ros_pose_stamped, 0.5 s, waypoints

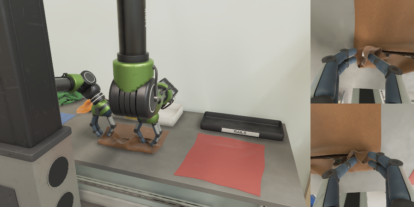R 394 -130 32, 0 0 -100, -1 -100 0, 25, tips 0 -22 146, 12 21 147, -12 21 147. L 396 75 33, 1 0 -100, -1 -100 0, 25, tips 0 21 146, 12 -21 147, -12 -21 147. Base. Camera -478 -460 566, 88 30 -37, 32 -95 0
right_pose: {position: {x: 0.3941, y: -0.1302, z: 0.0321}, orientation: {x: -1.000, y: 0.005, z: -0.001, w: 0.001}}
right_gripper: {position: 0.0254}
right_thumb: {thumb_x: 0.0000, thumb_y: -0.0215, thumb_z: 0.1455}
right_index: {index_x: 0.0115, index_y: 0.0210, index_z: 0.1466}
right_middle: {middle_x: -0.0115, middle_y: 0.0210, middle_z: 0.1466}
left_pose: {position: {x: 0.3962, y: 0.0749, z: 0.0331}, orientation: {x: 1.000, y: -0.006, z: 0.003, w: 0.000}}
left_gripper: {position: 0.0253}
left_thumb: {thumb_x: 0.0000, thumb_y: 0.0214, thumb_z: 0.1455}
left_index: {index_x: 0.0115, index_y: -0.0211, index_z: 0.1470}
left_middle: {middle_x: -0.0115, middle_y: -0.0210, middle_z: 0.1470}
base: {forward: 0.0000, left: 0.0000, turn_left: 0.000}

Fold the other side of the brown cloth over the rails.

right_pose: {position: {x: 0.4232, y: -0.1479, z: 0.0336}, orientation: {x: -1.000, y: 0.004, z: -0.001, w: 0.001}}
right_gripper: {position: 0.0252}
right_thumb: {thumb_x: 0.0000, thumb_y: -0.0218, thumb_z: 0.1456}
right_index: {index_x: 0.0115, index_y: 0.0209, index_z: 0.1466}
right_middle: {middle_x: -0.0115, middle_y: 0.0215, middle_z: 0.1467}
left_pose: {position: {x: 0.4254, y: 0.0930, z: 0.0341}, orientation: {x: 1.000, y: -0.003, z: 0.002, w: 0.000}}
left_gripper: {position: 0.0250}
left_thumb: {thumb_x: 0.0000, thumb_y: 0.0216, thumb_z: 0.1456}
left_index: {index_x: 0.0115, index_y: -0.0210, index_z: 0.1470}
left_middle: {middle_x: -0.0115, middle_y: -0.0209, middle_z: 0.1471}
base: {forward: 0.0000, left: 0.0001, turn_left: 0.000}
